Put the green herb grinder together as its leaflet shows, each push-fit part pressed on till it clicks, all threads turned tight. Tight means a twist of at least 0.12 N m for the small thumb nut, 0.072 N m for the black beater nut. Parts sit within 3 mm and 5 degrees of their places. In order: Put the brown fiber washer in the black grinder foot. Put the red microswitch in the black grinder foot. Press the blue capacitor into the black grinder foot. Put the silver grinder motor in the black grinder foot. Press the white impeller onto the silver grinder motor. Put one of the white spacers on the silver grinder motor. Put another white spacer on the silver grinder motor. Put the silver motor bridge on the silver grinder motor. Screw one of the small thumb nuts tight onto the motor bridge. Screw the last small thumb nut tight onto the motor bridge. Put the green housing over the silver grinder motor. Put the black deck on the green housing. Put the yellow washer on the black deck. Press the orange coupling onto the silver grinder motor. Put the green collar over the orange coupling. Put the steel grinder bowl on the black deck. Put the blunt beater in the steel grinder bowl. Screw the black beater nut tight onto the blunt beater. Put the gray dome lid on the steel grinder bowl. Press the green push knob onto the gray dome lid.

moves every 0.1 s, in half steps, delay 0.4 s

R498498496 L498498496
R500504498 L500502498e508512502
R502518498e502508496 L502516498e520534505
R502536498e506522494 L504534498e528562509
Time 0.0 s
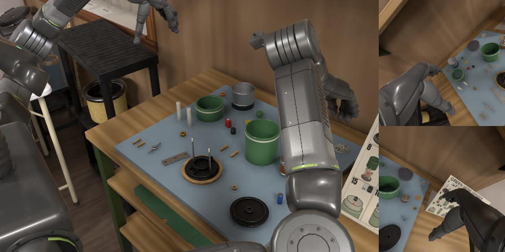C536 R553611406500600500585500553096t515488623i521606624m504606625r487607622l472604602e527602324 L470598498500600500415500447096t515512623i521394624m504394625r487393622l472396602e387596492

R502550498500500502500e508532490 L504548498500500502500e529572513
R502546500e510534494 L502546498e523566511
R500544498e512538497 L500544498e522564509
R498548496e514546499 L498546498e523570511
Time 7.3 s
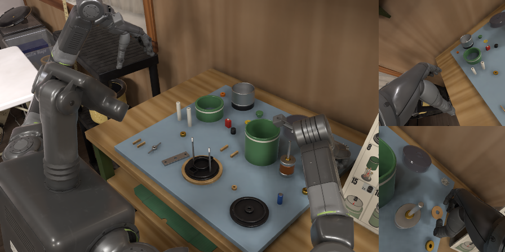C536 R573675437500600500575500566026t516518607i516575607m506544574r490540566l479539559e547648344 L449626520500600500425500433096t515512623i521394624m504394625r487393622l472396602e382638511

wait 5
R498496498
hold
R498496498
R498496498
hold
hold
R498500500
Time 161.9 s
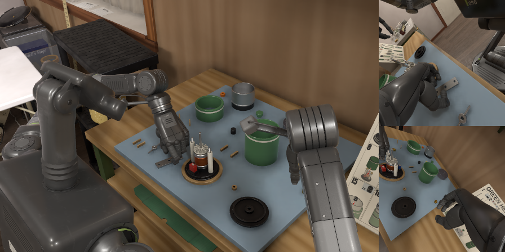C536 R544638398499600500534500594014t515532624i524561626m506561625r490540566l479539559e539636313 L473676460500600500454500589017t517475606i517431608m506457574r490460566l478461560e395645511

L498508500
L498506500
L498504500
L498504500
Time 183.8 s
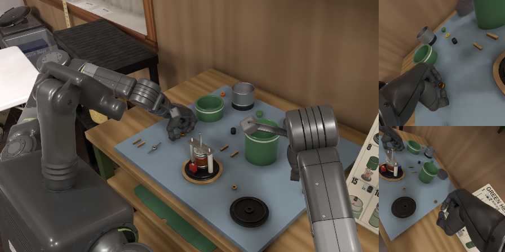C536 R544638398499600501534500594000t518538607i519556608m507544574r490540566l479539560e539636313 L482680491500600500425500434013t517473606i518434608m506457574r490460566l479461560e391626509

Lt500502499i500501499
Lt500500498i500502498m500500499r500500498l500499498
Lt501496498i501504498m500500497r500500497l501500497
L498500500i501504498r500500497l501500497
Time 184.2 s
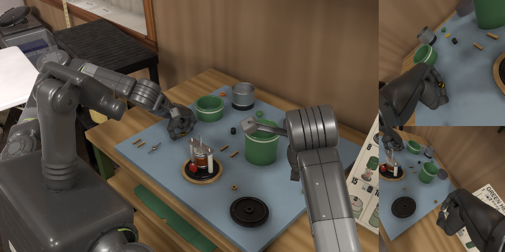C536 R544638398499600500534500594000t518538607i519556608m507544574r490540566l479539560e539636313 L482680491500600500425500433006t517469607i518438608m506457574r490460566l479461560e391626509

Lt501495499i501505499m500500497r500500497l501499497
L498500500t500495498i500506498m500500497r500500497l501500497
Lm500500497r500500497l500500498
L498502500i501506498m500500497r500500497l500500498
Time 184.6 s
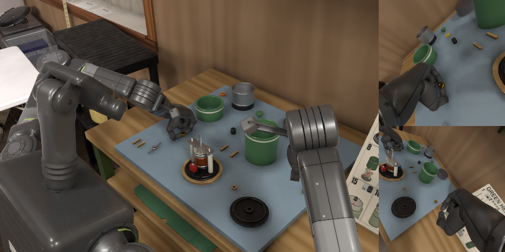C536 R544638398499600500534500594000t518538607i519556608m507544574r490540566l479539560e539636313 L482681490500600500425500434005t518468605i519440607m506457572r490460564l479461557e391626509

Lm500500497r500500497l500500498
hold
Lt501495498m500500497r499499498l500499498
hold
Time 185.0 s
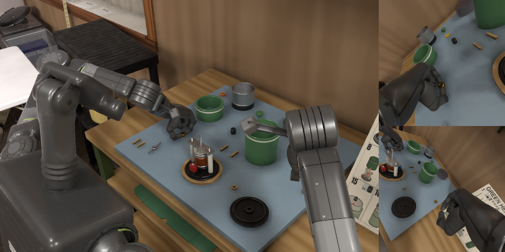C536 R544638398499600501534500594000t518538607i519556608m507544574r490540566l479539560e539636313 L482681490500600500425500434005t518468606i518440607m506456568r491460560l479461554e391626509

hold
R485500513504500508500 L498498500m500499499r500498499l500499499
R471504529505500516500 L498492500
R454508546509500522500 L498486500
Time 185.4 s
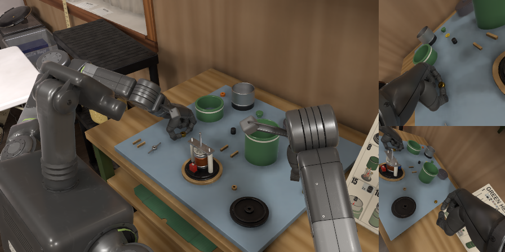C536 R544638398499600501534500594000t518538607i519556608m507544574r490540566l479539560e539636313 L482681490500600500425500434005t518468606i518440607m506456565r490460557l479460552e391626509

R443510557511500527500 L498480500
R435508565513500531500 L498480498500498500500
R430508571512500533500 L500476494500494500500
R428508573512500535500e514508543 L503462478500490500500
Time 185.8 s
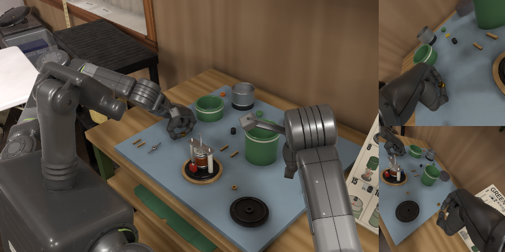C536 R540639402492600503534500594000t518538607i519556608m507544574r490540566l479539560e540637314 L482680490500600500425500434005t518468606i518440608m506456563r490458556l478459551e391626509

R428510573512502535500e512508541 L506446460500488500500
R428512571514502535500 L511434440500486500500
R431514569514500533500 L516426425500484500500
R435516565514500535500 L518426415500484500500e570436463
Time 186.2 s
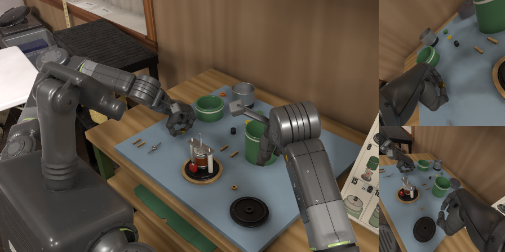C536 R525641418468594512534500594000t518538607i519556608m507544574r490540566l479539560e543639324 L482675489500600500428500431005t518468606i518440608m506455563r490458556l478459551e393623508

R441518559514500535500 L518430413500486500500e568434455
R450522550514502535500 L516440415500486500500e566440451
R458526542514502535500 L514448419500486500500e565448449
R471530529512502533500 L511466430500484500500
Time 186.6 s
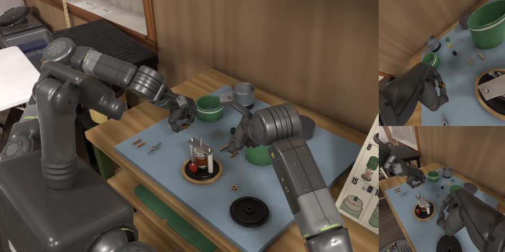C536 R510643433447582520535500594000t518538607i519556608m507544574r490540566l479539560e545642333 L485661475500600500436500423005t518468606i518440608m506455563r490458556l478459551e405612503

R483534517511500531500 L509482444500484500500
R492532508507500520500 L506504468498488502500
R496526504506500510500 L503516486
R496514502 L498516498500498500500
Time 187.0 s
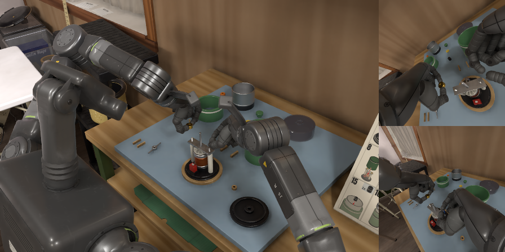C536 R501648442429565527535500594000t518538607i519556608m507544574r490540566l479539560e546651336 L489651459500600500444500417005t518468606i518440608m506455563r490458556l478459551e417601493

hold
hold
hold
hold
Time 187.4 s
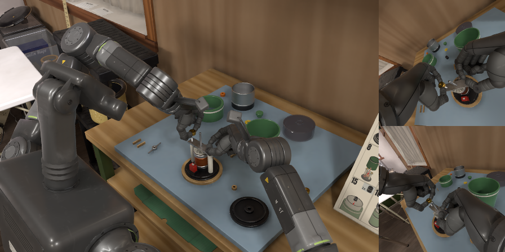C536 R500653443423556529535500594000t518538607i519556608m507544574r490540566l479539560e545656335 L490653454499600500449499414005t518468606i518440608m506455563r490458556l478459551e422600490

hold
R498498500
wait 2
R496502500
R496506502
R496510502
R494512502
R492512502
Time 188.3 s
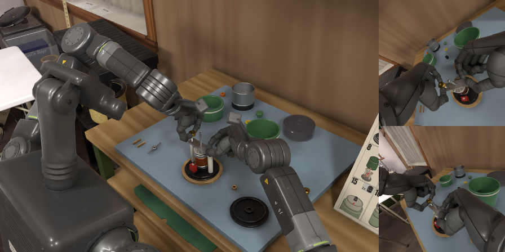C536 R500654443423556529535500594000t518538607i519556608m507544574r490540566l479539560e545657334 L490653454500600500449500414005t518468606i518440608m506455563r490458556l478459551e422601490

R492512502
R492512502
R492514502
Rt499500500
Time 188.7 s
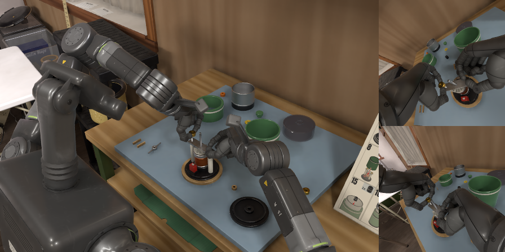C536 R499656443423556529535500594000t518538607i519556608m507544574r490540566l479539560e544658334 L490653454500600500449500414005t518468606i518440608m506455563r490458556l478459551e422601490

R494514500
Rt497499500
R494512500496500500500i499501502
Ri499501501
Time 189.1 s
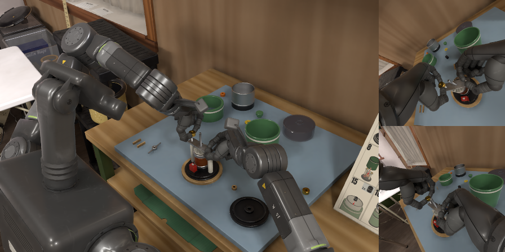C536 R499657443423556530536499593000t519538606i519556607m506544574r490540566l479539560e544658334 L490653454500600500449500414005t518468606i518440608m506455563r490458556l478459551e422600490

Rt499504498i500497499m500499499r500500498l500500499
Rt500508496i501494497m500500497r500500497l500500497
Rt500511494i502491496m500500497r500500497
R496512498t499509495i501493497m500500497r500500497l501500497
R496512500t499508497i500494498m500500497r500500497
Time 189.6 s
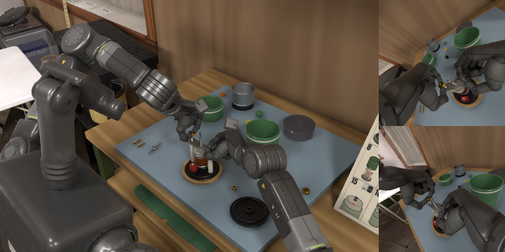C536 R499657444423557530536499593000t519538606i519556606m507544574r490540566l479539560e544658334 L490653454500600500449500414005t518468606i518440608m506455563r490458556l478459551e422601490

Rt499505498i500495498m500500497r500500497l501501498
Rt499504499i500497500m500500497r500500497l500500498
Rt499501500i500500501m500500497l500500498
Rt498500501m500500497r500501497l500500498 L498502500
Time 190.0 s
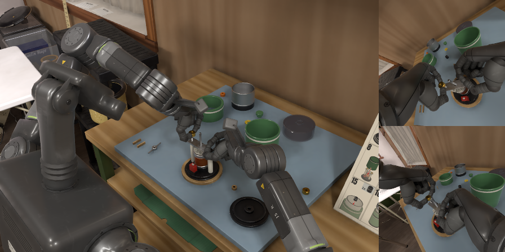C536 R498658444423557530536499593000t520541604i520553605m507544571r490540563l479539557e544658334 L490653454500600500449500414005t518468606i518440608m506455563r490458556l478459551e422601490

Rt498499501i499502502r500501498l500501499 L498506502
Rr500502500 L498506502
Rt498498501m500500502l500501501 L498504500
Ri499502502m500500503r499501502l500500502 L498504500
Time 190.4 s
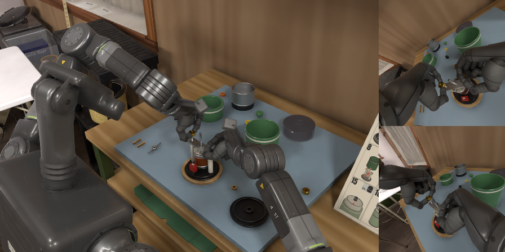C536 R498658444423557530536499593000t520541604i520553605m507544566r490540559l479540553e544658335 L490653454500600500449500414005t518468606i518440608m506455563r490458556l478459551e422601490

Rr499500502 L498504500
Rt498500501 L498504500
hold
Rt498501500i499501502m500500499r500500499l501500499 L500502500
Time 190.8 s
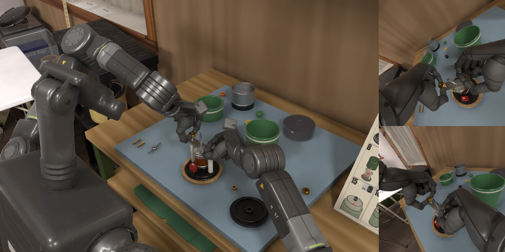C536 R498658444423557530536499593000t520540605i519553605m507544566r490542559l479541553e544658335 L489655455500600500449500414005t518468606i518440608m506455563r490458556l478459551e422602491

L500504500
L498504500
L498504498
Rt498500500 L498504498
